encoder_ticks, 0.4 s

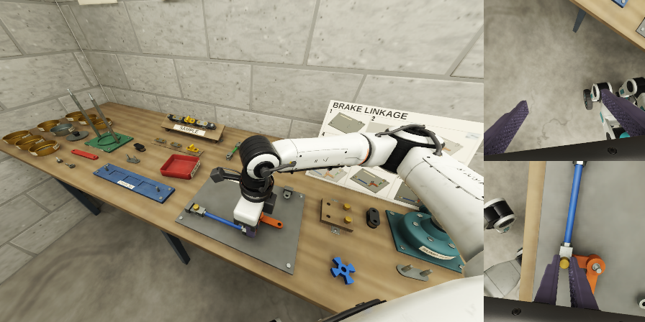R joints 80 38 -85 123 -97 93 35, 353 -118 824, 0 0 -100, 76 -65 0, 16. L joints 138 75 -105 110 114 -115 39, 340 380 1057, 0 0 -100, 0 -100 0, 128. Torso joints 284. Base. Camera 151 -25 1262, 73 -22 -65, -29 -96 0
2963,2475,1082,3442,947,3112,2442,16,3623,2897,854,3300,3344,737,2493,128,284,0,0,2048

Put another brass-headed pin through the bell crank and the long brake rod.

2962,2475,1081,3442,945,3111,2442,34,3623,2897,854,3300,3344,737,2493,128,284,0,0,2048
